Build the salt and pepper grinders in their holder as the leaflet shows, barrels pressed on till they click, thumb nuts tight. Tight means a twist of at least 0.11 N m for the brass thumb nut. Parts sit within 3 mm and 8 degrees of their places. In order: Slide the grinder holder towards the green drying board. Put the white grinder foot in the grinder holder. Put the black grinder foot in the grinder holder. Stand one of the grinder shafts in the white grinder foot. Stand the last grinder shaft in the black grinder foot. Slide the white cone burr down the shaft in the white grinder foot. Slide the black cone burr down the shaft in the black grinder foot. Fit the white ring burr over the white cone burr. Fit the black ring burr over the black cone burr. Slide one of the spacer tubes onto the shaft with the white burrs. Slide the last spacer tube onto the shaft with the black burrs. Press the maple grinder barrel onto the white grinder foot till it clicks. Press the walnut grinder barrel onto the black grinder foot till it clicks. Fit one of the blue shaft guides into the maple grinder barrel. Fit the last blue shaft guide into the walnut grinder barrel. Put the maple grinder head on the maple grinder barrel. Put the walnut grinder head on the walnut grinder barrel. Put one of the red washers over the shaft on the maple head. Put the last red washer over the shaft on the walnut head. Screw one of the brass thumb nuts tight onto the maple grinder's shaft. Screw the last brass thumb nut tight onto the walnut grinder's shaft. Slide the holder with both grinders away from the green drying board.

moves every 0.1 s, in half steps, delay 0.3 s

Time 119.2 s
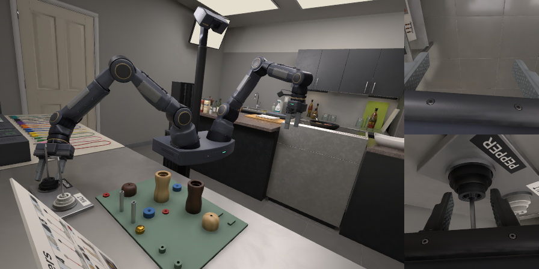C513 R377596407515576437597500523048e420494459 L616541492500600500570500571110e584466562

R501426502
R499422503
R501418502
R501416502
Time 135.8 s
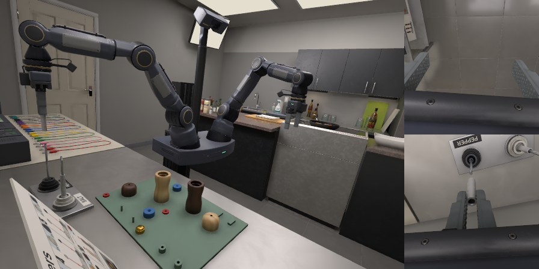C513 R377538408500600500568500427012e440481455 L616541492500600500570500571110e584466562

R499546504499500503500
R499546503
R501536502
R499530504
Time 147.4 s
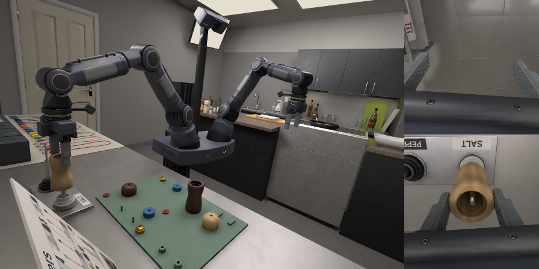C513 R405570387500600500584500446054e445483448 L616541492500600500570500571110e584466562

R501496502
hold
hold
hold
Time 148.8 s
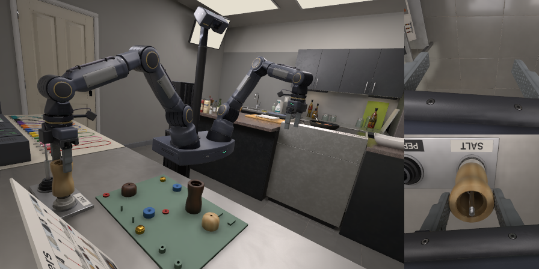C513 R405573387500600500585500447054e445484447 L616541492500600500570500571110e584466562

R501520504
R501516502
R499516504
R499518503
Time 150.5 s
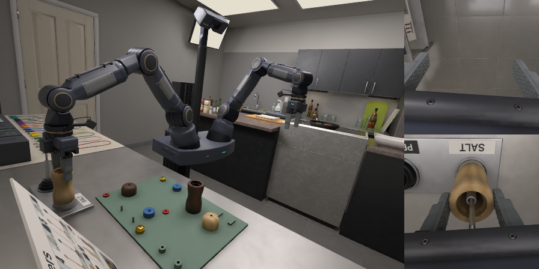C513 R405579387500600500585500447054e444486445 L616541492500600500570500571110e584466562

R501504502500500500515
hold
hold
hold
hold
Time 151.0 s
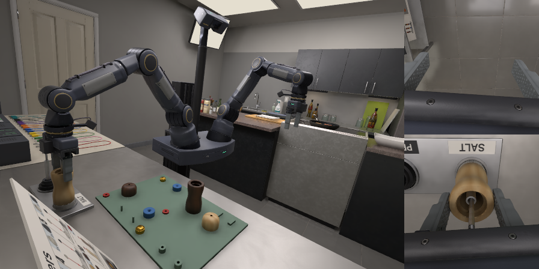C513 R405580387500600500585500447054e444486445 L616541492500600500570500571110e584466562

hold
hold
hold
R499480504
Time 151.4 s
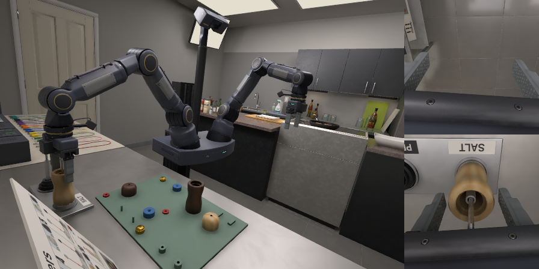C513 R405580387500600500585500447069e444486445 L616541492500600500570500571110e584466562

R499460504
R501438504
R501426502
R499420503
R503422503500500500503
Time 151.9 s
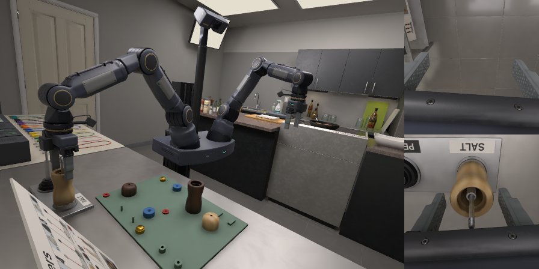C513 R405573387500600500585500447069e445484447 L616541492500600500570500571110e584466562

R524436507
R546458509
R577486513
R599508516
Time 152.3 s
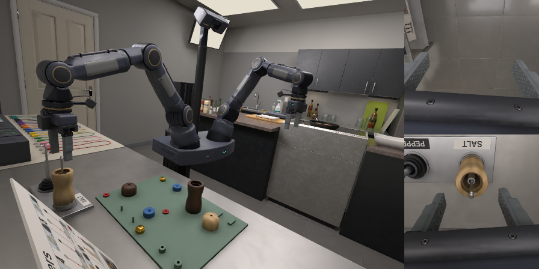C513 R405559387500600500585500447069e447479451 L616541492500600500570500571110e584466562

R608520517
R612522518
R610522516
R610520516
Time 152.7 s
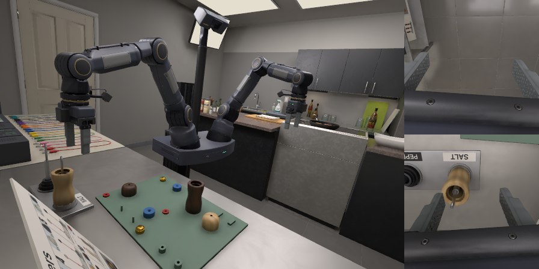C513 R422558389500600500585500447072e453472458 L616541492500600500570500571110e584466562

R610520516
R610520518500498500500
R610520518
R610520516
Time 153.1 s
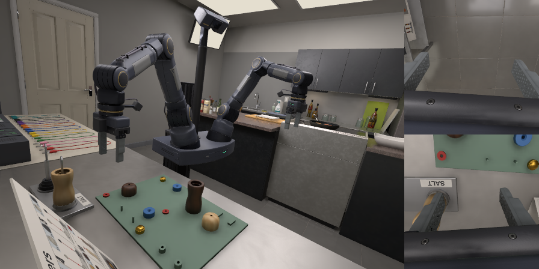C513 R448563393500600500585500447072e457469462 L616541492500600500570500571110e584466562

R610522516
R608522517e512504485
R608520517
R610520518
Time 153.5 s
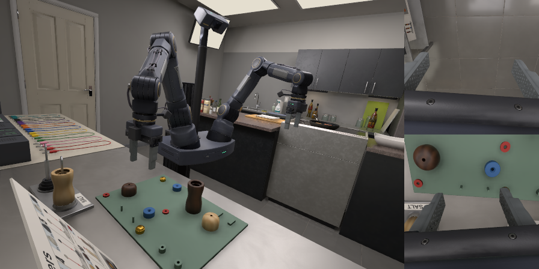C513 R471568396499600500585501447072e461468462 L616541492500600500570500571110e584466562

R610520516
R603520515499498498500
R583516513
R555510510
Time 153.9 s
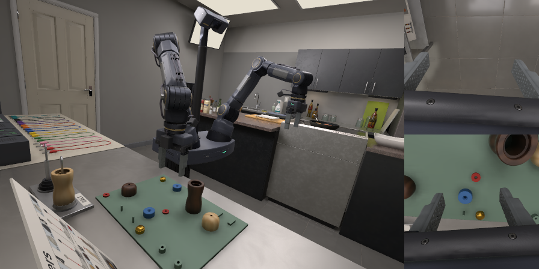C513 R493573399499600500585501447072e465469458 L616541492500600500570500571110e584466562

R525504506
R508500504
hold
hold
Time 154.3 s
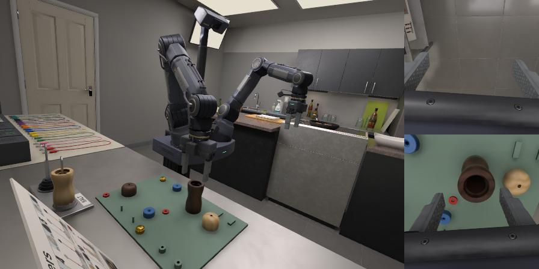C513 R506575401500600500585500448072e470471454 L616541492500600500570500571110e584466562

R500510500
R499522498
R497536499
R498542501
R499536503
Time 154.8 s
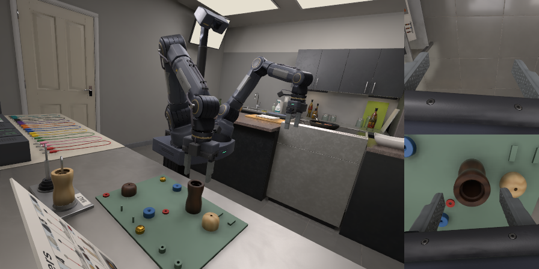C513 R506577401500600500585500448072e471472453 L616541492500600500570500571110e584466562

R499524503
hold
R499502503
hold
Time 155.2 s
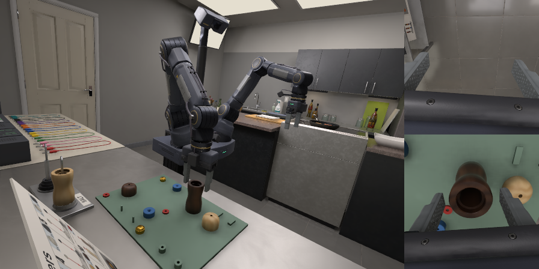C513 R506585401500600500586500448072e472474449 L616541492500600500570500571110e584466562

R499498503500500500474
hold
hold
hold
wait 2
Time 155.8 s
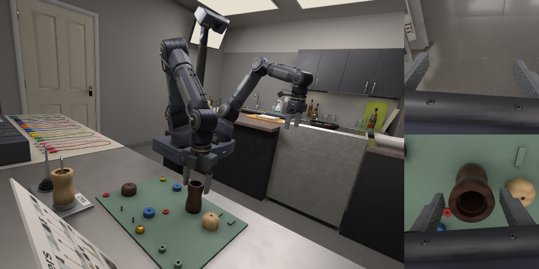C513 R506586401500600500585500448072e472474449 L616541492500600500570500571110e584466562

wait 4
R494482502
R484466503498502501500
R455452503498504501500
R424448508500506500500
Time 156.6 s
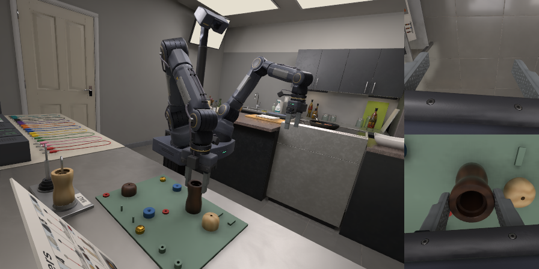C513 R505585401500600500585500448055e472474449 L616541492500600500570500571110e584466562

R405446508502508499500
R401446509500508500500
R401446509500508500500
R398444511500508500500
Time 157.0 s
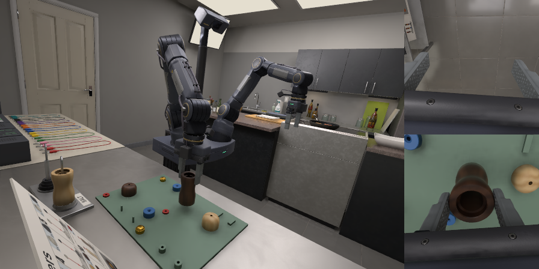C513 R495576401500600500584500445055e465469459 L616541492500600500570500571110e584466562

R401444507501508502500
R399444508501508502500
R401446509500508500500
R397444509500508500500
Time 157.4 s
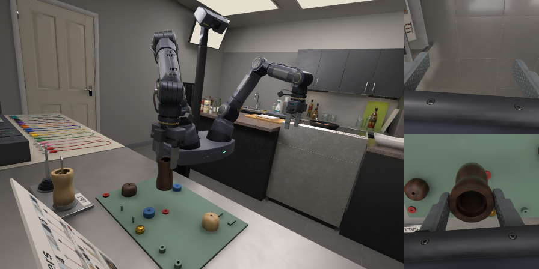C513 R474565403500600500580500441055e459465469 L616541492500600500570500571110e584466562

R401446509500508500500
R401444509501508502500
R401446509501508502500
R401446507500508500500
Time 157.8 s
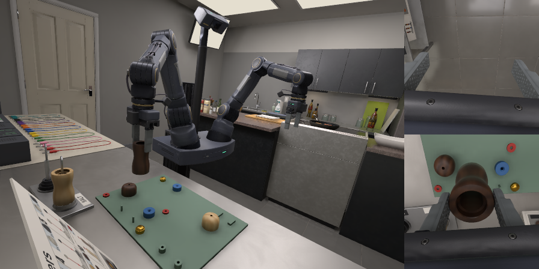C513 R451552404500600500576500436055e457463476 L616541492500600500570500571110e584466562

R399444508500510500500
R399444508500510500500
R400452510500510500500
R395460509499508503500
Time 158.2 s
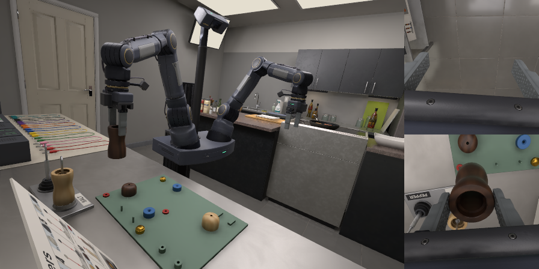C513 R430541405500600500572500431055e456463476 L616541492500600500570500571110e584466562

R393472510499506503500
R391484511
R389498510
R389510510
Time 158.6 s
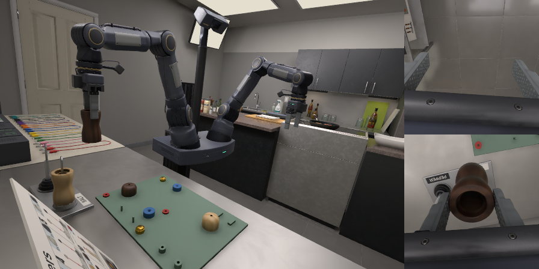C513 R409533406500600500568500427055e455466469 L616541492500600500570500571110e584466562

R393518510
R404522511
R435532508
R466544506
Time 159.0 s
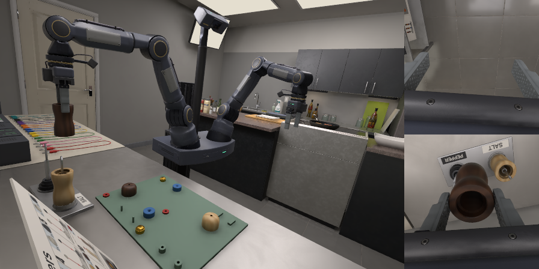C513 R389534407500600500568500427055e446475458 L616541492500600500570500571110e584466562

R491554503
R501562502
R501576502
R501586502
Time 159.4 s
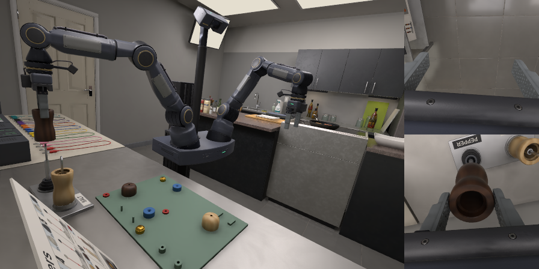C513 R377542408500600500568500427055e441481453 L616541492500600500570500571110e584466562

R501590502
R501586502
R499570504e486518490
R499550504500500500500
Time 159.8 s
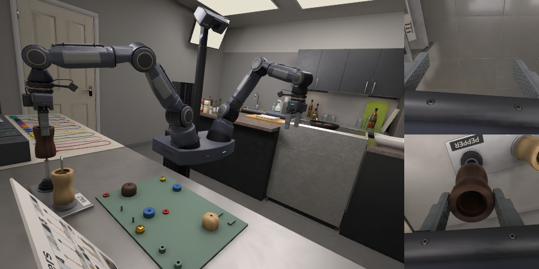C513 R377558408500600500568500427055e440483451 L616541492500600500570500571110e584466562

R499522504
hold
hold
R501498502
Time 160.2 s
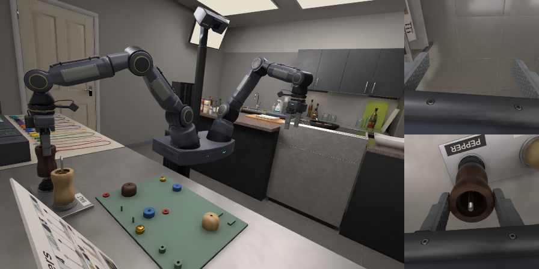C513 R377572408500600500568500427055e438486449 L616541492500600500570500571110e584466562

R501498502
hold
R501504502
R499516504
R499526504
R499524503
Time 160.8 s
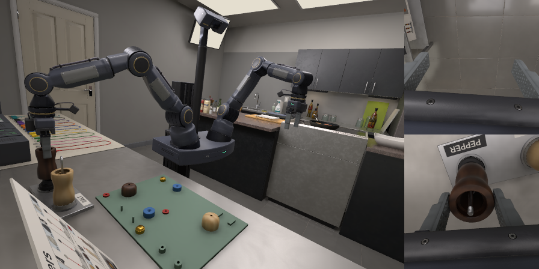C513 R377572408500600500568500427055e438487449 L616541492500600500570500571110e584466562

R501520502
R501516504
R499516504
R501518504
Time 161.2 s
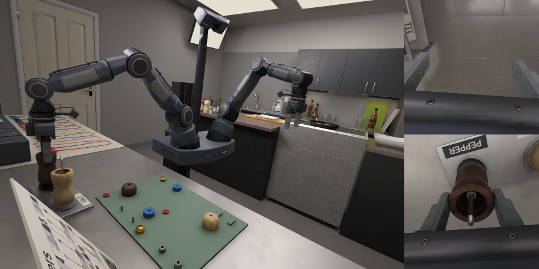C513 R377577408500600500568500427055e437488448 L616541492500600500570500571110e584466562

R501520502
hold
R501508502
R501502502
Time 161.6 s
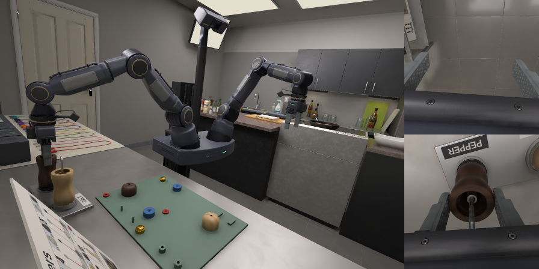C513 R377580408499600500568500427055e437489447 L616541492500600500570500571110e584466562

R501498502
R501492502
R501490504
hold
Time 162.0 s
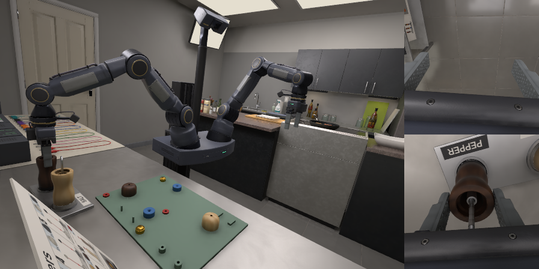C513 R377580408500600500568500427055e437489447 L616541492500600500570500571110e584466562

hold
hold
hold
R499500503
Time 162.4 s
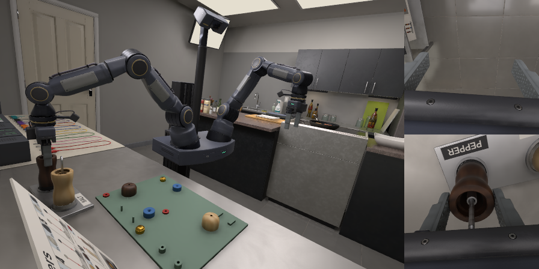C513 R377579408500600500568500427055e437489447 L616541492500600500570500571110e584466562

R499502503500500500515
R501502502500500500514
hold
hold
hold
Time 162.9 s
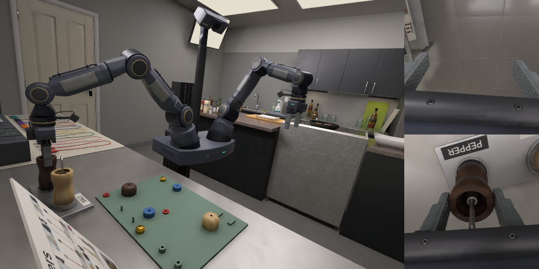C513 R377580408500600500568500427055e437489447 L616541492500600500570500571110e584466562

hold
hold
hold
hold
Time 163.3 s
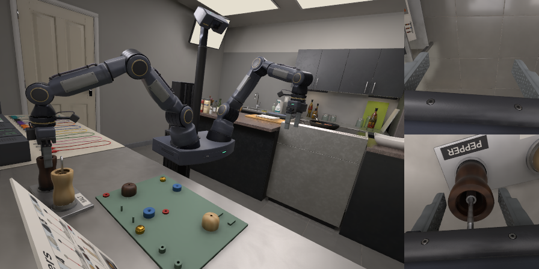C513 R377580408500600500568500427069e437489447 L616541492500600500570500571110e584466562

hold
hold
hold
R499480504
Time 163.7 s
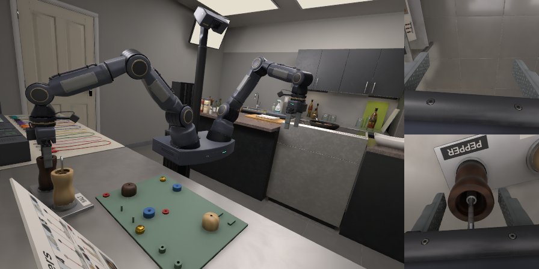C513 R377580408500600500568500427069e437489447 L616541492500600500570500571110e584466562

R499460504
R499438503
R501426502
R501420502
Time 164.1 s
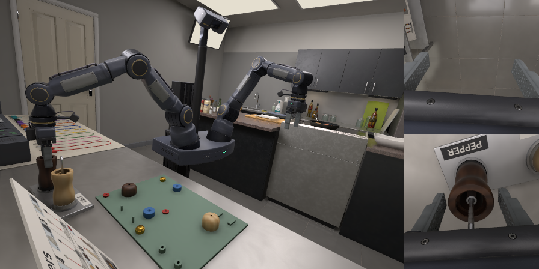C513 R377578408500600500568500427069e438488448 L616541492500600500570500571110e584466562

R505424502499500498483
R521442499
R542464494500498500500
R571498485500496500500
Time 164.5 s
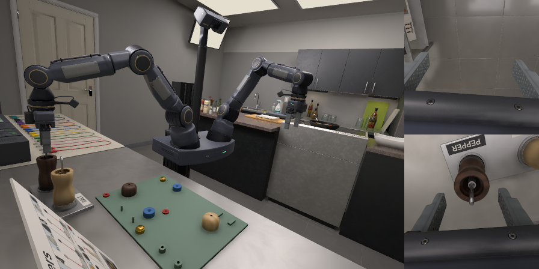C513 R377563408500600500568500427069e440483451 L616541492500600500570500571110e584466562

R591524481500494500500
R599538480
R602540481500496500500
R603540480500494500500
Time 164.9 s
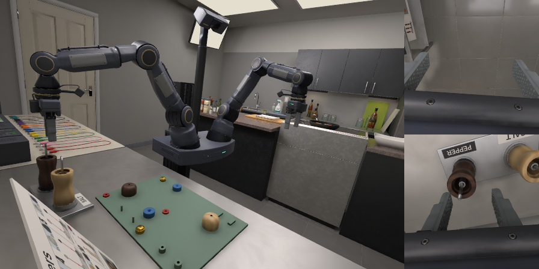C513 R388559406500600500569500428052e446477454 L616541492500600500570500571110e584466562

R603538480500494500500
R601538479
R603538479499496498500
R603540479499494498500
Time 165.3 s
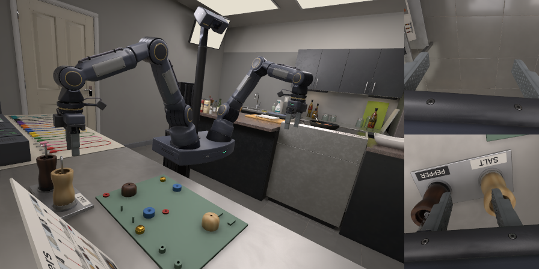C513 R412568400500600500572500431052e453473456 L616541492500600500570500571110e584466562

R603540480500494500500
R603538479500496500500
R601538479500496500500
R601540479500496500500
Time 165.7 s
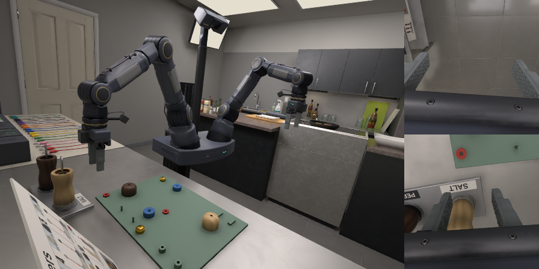C513 R430576396500600500574500433052e458473455 L616541492500600500570500571110e584466562

R603538479500496500500
R601538479497494499500
R595536481497494499500
R574528487
